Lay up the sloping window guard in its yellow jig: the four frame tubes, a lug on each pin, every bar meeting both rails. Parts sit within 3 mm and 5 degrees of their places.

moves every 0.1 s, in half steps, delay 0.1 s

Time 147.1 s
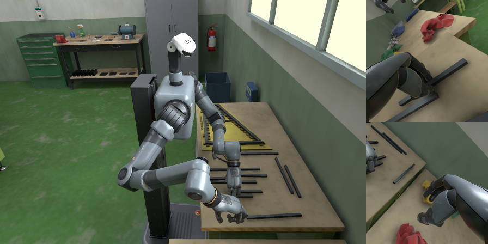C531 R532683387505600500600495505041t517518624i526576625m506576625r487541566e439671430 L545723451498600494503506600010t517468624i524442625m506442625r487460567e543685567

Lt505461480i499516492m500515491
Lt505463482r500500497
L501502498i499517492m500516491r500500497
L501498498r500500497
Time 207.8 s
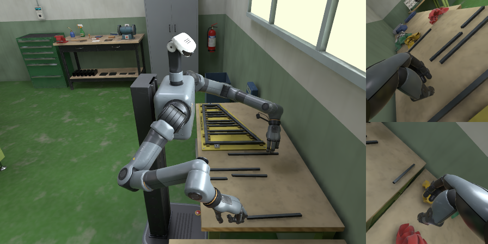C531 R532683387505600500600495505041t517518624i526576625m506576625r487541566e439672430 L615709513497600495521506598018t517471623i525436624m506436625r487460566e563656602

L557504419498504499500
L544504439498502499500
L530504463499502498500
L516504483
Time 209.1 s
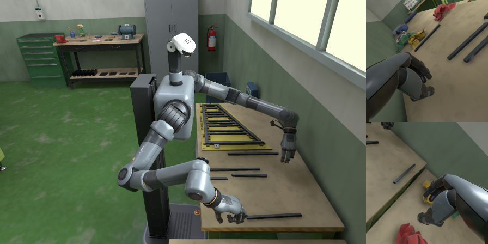C531 R531684388505600501600495507041t517518624i526576625m506576625r487541566e435672430 L622711502497600495522506597018t517471623i525436624m506436625r487460566e561653585

B448497551
R495496503 B446497550
L498500501 B453498544
B464498533
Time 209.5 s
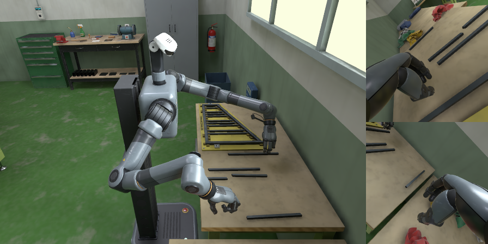C531 R527682399506600501598494519041t517518624i526576625m506576625r487541566e430672428 L604709523499600494510506599018t517471623i525436624m506436625r487460566e537653596

L507504496 B480499518
R506504498 L507504496
hold
R506502498
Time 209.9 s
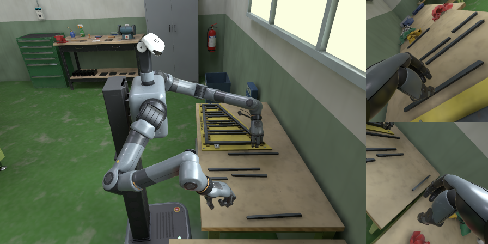C531 R525683404505600501596494526041t517518624i526576625m506576625r487541566e426672426 L593709532499600494503506600018t517471623i525436624m506436625r487460566e522653602

L500500500
hold
hold
hold
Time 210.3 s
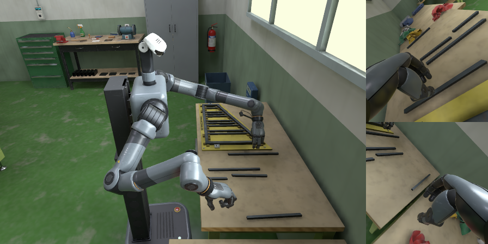C531 R525683403505600502597495525041t517518624i526576625m506576625r487541566e426672426 L594710531499600494503506600018t517471623i525436624m506436625r487460566e522653601

hold
hold
hold
L498510501
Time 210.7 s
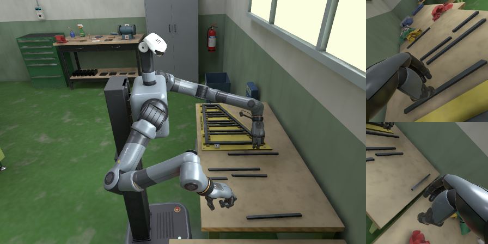C531 R526683403505600502597495525041t517518624i526576625m506576625r487541566e426672426 L594710531499600494503506600018t517471623i525436624m506436625r487460566e522653601

L498522501
L500532500
L500536500
L498540499
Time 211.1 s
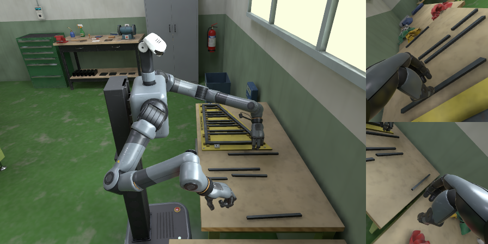C531 R526683403505600501597495525041t517518624i526576625m506576625r487541566e426672426 L594715531499600494503506600018t517471623i525436624m506436625r487460566e522656599

L498538499
L500532500
L500526500
L500516500
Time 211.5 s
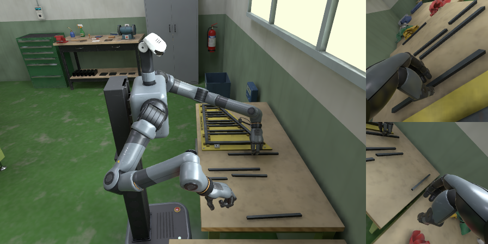C531 R526683403505600501597495526041t517518624i526576625m506576625r487541566e426672426 L594723531499600494503506600018t517471623i525436624m506436625r487460566e521658596

hold
hold
hold
L500504500t500498500i500502500m500503500
Lt500496500i500504500m500505500
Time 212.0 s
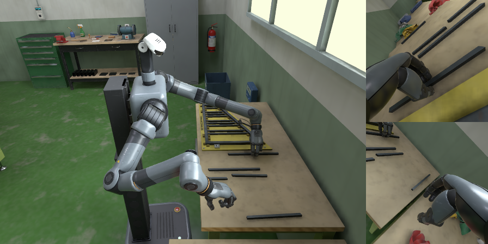C531 R525683403505600501597495526041t517518624i526576625m506576625r487541566e426672426 L594724531499600494503506600018t517471623i525436624m506436625r487460566e521658596

R500500500 Lm500505500
L499506498t500495500i500504500
Lt500495500i500504500m500500499
Lt500495500i500505500
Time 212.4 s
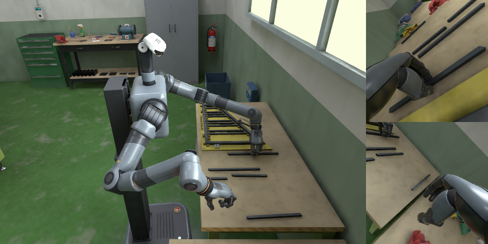C531 R525683403505600501597494526041t517518624i526576625m506576625r487541566e426672426 L594723531499600494503506600012t516469624i525440625m506440625r487460566e521658596

Lt500494500i500499500m500499500
L500506500t501497499i500501499
L500502500t502484494i499508497m500507497r500500499
L500496500t504472488i499516494m500513494r500500497
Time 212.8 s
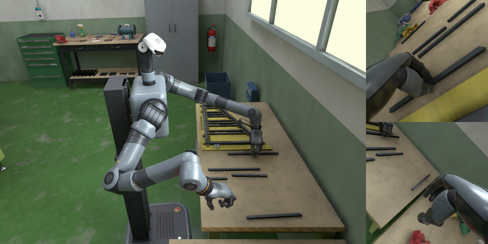C531 R525683403505600501597495526041t517518624i526576625m506576625r487541566e426672426 L594724531499600495503505600008t517465624i525441625m506440624r487460566e521658596

L499480498t505463481i498521491m500517491
L499464498t505465482r500500497
L500458500r500500497
L501462502r500500497
